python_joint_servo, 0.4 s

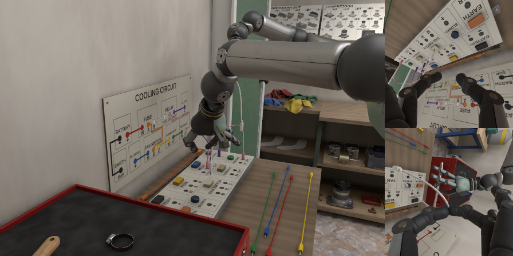R joints 105 34 -85 91 -48 39 67, 560 55 411, -8 82 -57, -22 55 81, 0, tips 0 -9 128, 23 77 145, 0 6 131, -23 77 145. L joints 110 60 -106 102 -55 18 0, 603 231 236, 28 -48 -83, 78 62 -9, 24, tips 0 21 145, 23 -102 129, 0 -20 147, -23 -100 131. Torso joints 724. Base. Camera 381 1023 544, 29 -91 -29, -95 -30 1
right.servo_j([1.828, 0.590, -1.478, 1.591, -0.845, 0.677, 1.177])
right.gripper.move(0.000)
right.move_thumb(0.000, -0.009, 0.128)
right.move_index(0.023, 0.077, 0.145)
right.move_middle(0.000, 0.006, 0.131)
right.move_ring(-0.023, 0.077, 0.145)
left.servo_j([1.912, 1.047, -1.857, 1.788, -0.960, 0.313, -0.008])
left.gripper.move(0.024)
left.move_thumb(0.000, 0.021, 0.145)
left.move_index(0.023, -0.102, 0.129)
left.move_middle(0.000, -0.020, 0.147)
left.move_ring(-0.023, -0.100, 0.131)
torso.move(0.724)
base.move(0.000, 0.000, 0.000)

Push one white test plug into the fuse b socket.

right.servo_j([1.775, 0.587, -1.417, 1.498, -0.760, 0.612, 1.362])
right.move_thumb(0.000, -0.002, 0.124)
right.move_index(0.023, 0.078, 0.145)
right.move_middle(0.000, -0.007, 0.123)
right.move_ring(-0.023, 0.078, 0.145)
left.servo_j([1.881, 1.020, -1.854, 1.801, -0.930, 0.270, 0.034])
left.move_thumb(0.000, 0.022, 0.145)
left.move_index(0.023, -0.103, 0.129)
left.move_middle(0.000, -0.019, 0.147)
left.move_ring(-0.023, -0.103, 0.128)
